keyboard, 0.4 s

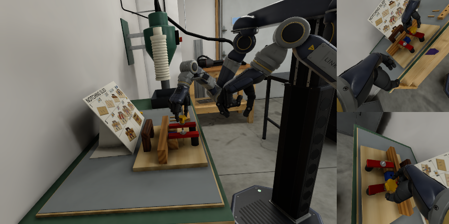R 31 295 752, 0 100 1, -62 1 -79, 31, tips 15 15 125, 15 79 126, 6 44 73, -10 42 63, -22 40 58. L 188 202 504, 0 100 0, 94 0 -34, 38, tips 15 -20 124, 24 -73 125, 7 -73 125, -10 -40 66, -21 -39 60. Base. Camera 417, -4 33 94, 99 11 0

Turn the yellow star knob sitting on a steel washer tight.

R> q44 ring 0 0 2 little 0 0 1
